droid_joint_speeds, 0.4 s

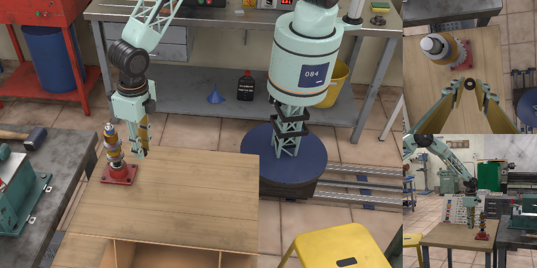R joints 57 53 82 0 44 -116, 523 -766 116, 1 0 -100, -85 52 -1, 31. Torso joints 179. Base. Camera 1429 -724 994, -73 13 -68, 17 99 0

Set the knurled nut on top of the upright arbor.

[0.01, -0.08, -0.19, -0.03, 0.32, -0.76, 0.88, 0.000, 0.000, 0.000, 0.000]
